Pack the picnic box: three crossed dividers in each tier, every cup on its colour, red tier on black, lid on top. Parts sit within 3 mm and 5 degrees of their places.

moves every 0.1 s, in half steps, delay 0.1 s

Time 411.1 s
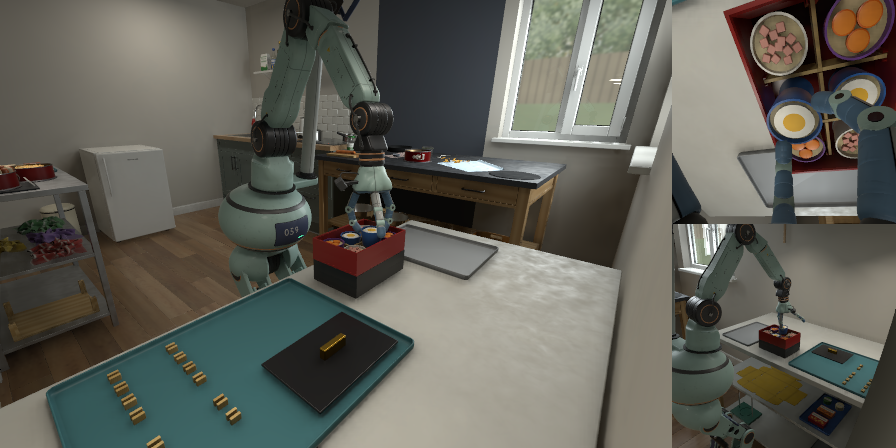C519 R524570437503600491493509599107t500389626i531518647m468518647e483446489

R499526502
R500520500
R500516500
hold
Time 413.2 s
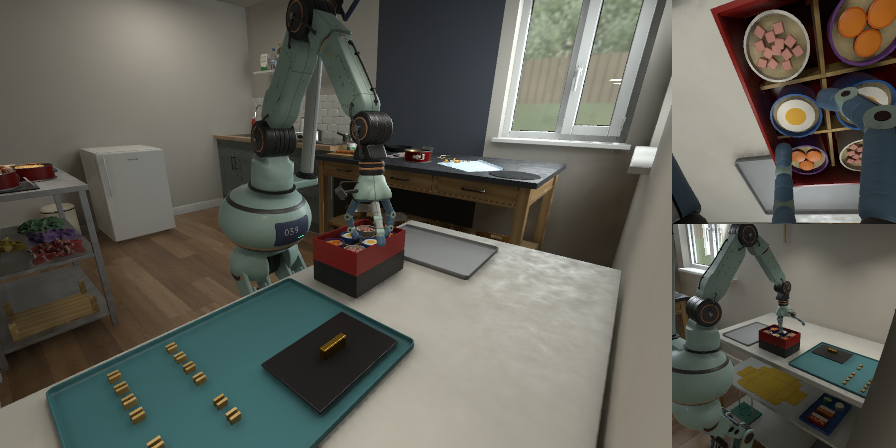C519 R523573436503600491493509599113t500389626i536521647m464521647e484447488

R470478419503522499500
R466496406504528502500
R464510400504532502500
R462516399504534502500
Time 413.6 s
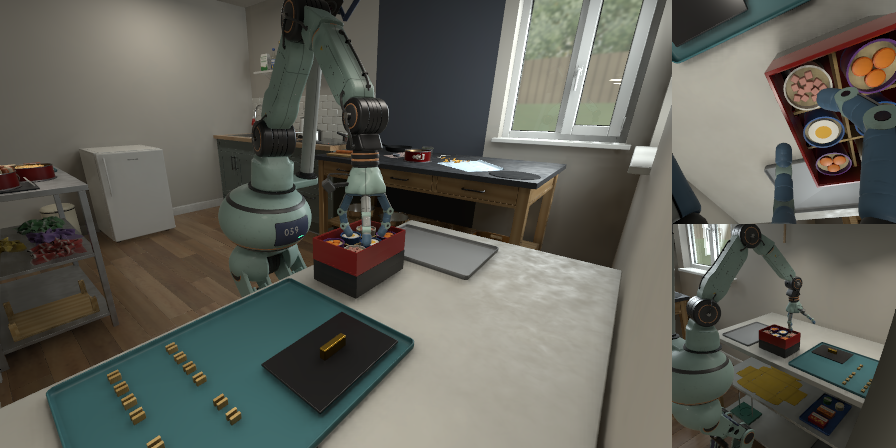C519 R518568420502600493508506599113t500389626i536521647m464521647e482450482

R462520399504534502500
R464524400503536499500
R465528403503536499500
R464530405503534499500
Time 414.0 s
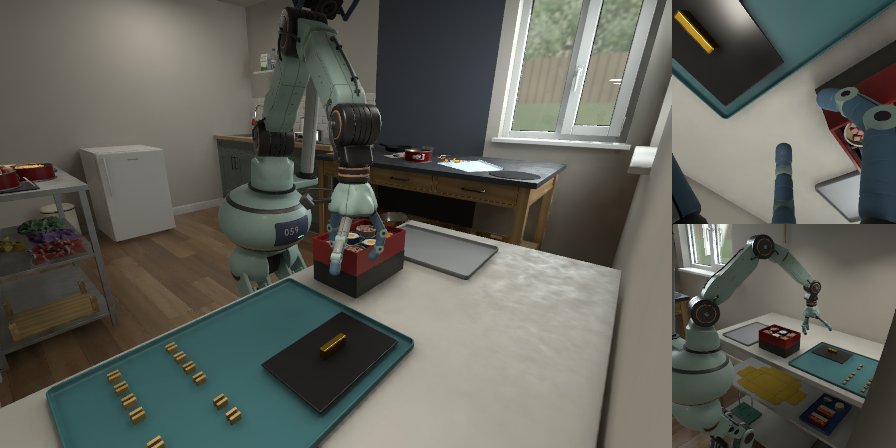C519 R510572398500600497534503594113t500389626i536521647m464521647e481461467

R464536405503532499500
R466540410502530501500
R469544421502526501500
R476544435501520498500
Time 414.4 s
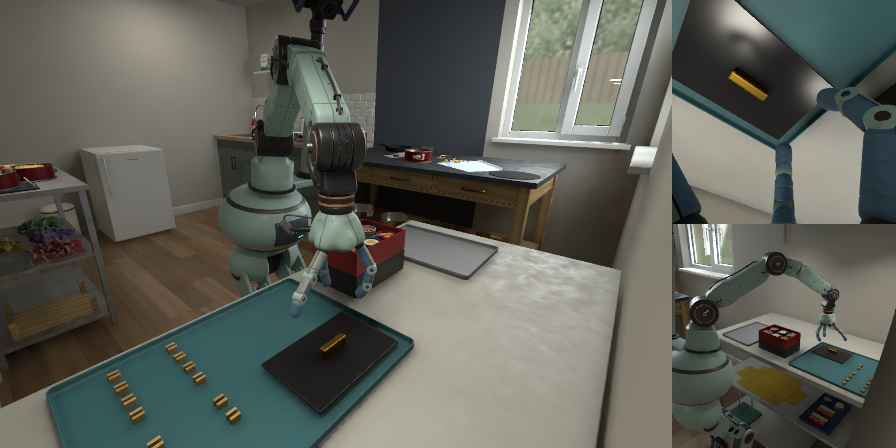C519 R502580377500600500557500582113t500389626i536521647m464521647e478479452

R483542456499514497500
R493536477498510499500
R498522490
hold
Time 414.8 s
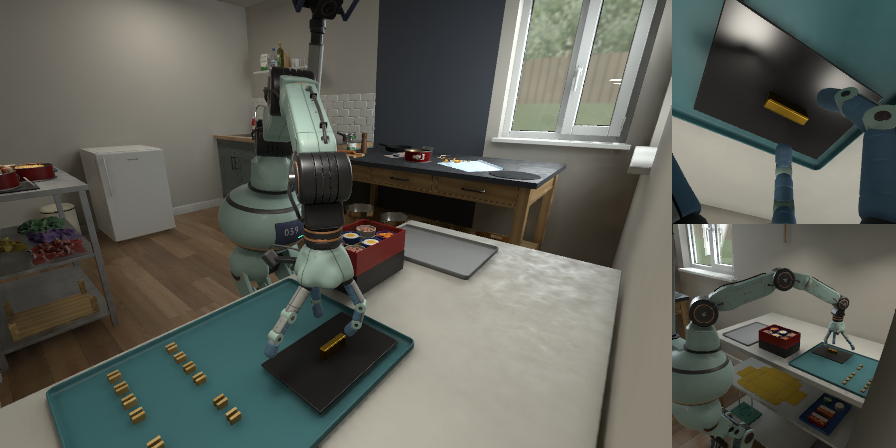C519 R499589367500600501566499575113t500389626i536521647m464521647e476494444

hold
hold
R507506499
R514514498
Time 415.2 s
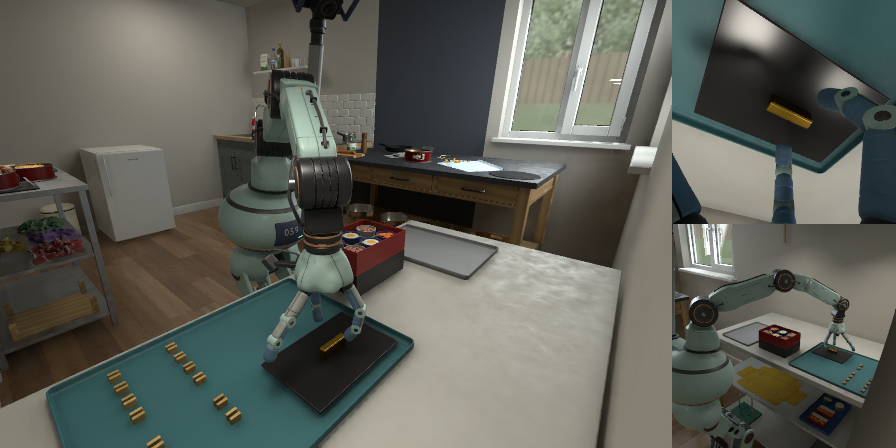C519 R499590367500600501566499575113t500389626i536521647m464521647e476494444

R512524497
R508528497
R503526499
R500522500
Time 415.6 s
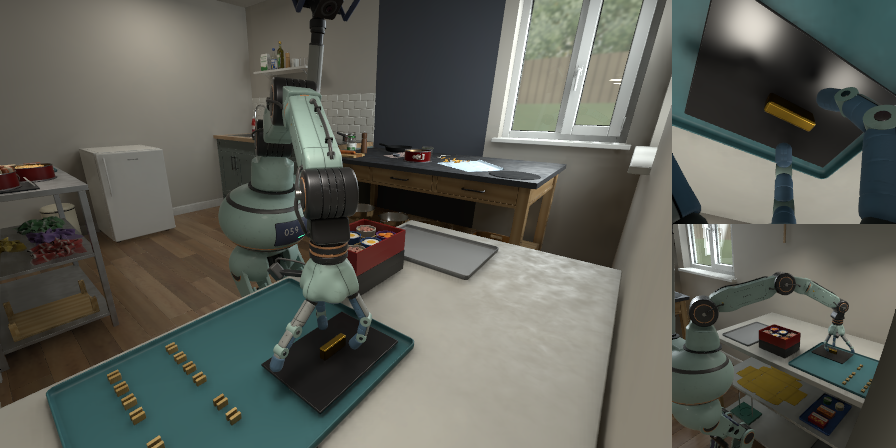C519 R501594366500600501566499575113t500389626i536521647m464521647e477499443

hold
R500504500
hold
hold
